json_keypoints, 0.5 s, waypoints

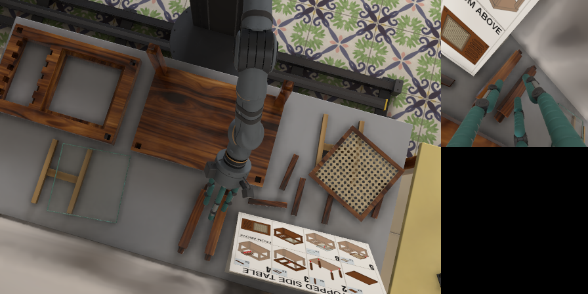R 733 209 93, 69 -10 -72, 72 -2 69, 50. Base. Camera 735 231 1350, -15 -4 -99, -28 96 0
{"arm": {"points": [650.5, 221.3, 179.0, 707.6, 210.3, 68.2, 758.4, 208.6, 117.0]}, "base": [0.0, 0.0, 0.000]}

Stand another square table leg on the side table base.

{"arm": {"points": [650.9, 236.2, 170.6, 711.9, 233.8, 61.4, 761.2, 232.9, 111.8]}, "base": [0.0, 0.6, 0.000]}
